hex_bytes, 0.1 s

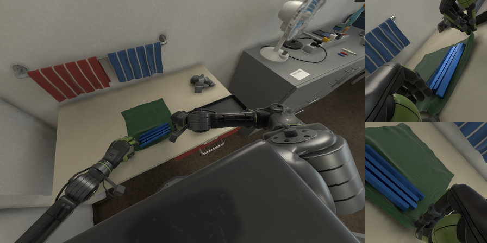R -26 533 300, -4 100 4, -63 -6 77, 0, tips 15 38 125, 23 49 125, 4 50 126, -13 47 121, -28 49 110. L -225 543 197, 15 89 43, -30 46 -84, 31, tips 15 -24 124, 21 -70 126, 4 -70 125, -13 -70 122, -27 -72 109. Base. Head -26 57. Camera 1348, 0 84 54, 100 0 0

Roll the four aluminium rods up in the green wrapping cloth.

800800800800800800FFF8008008008008008008008008008008008008008008007FF7E980F7FB7E97CFA9E800800800800800800800800800800800800800800800800800800800800
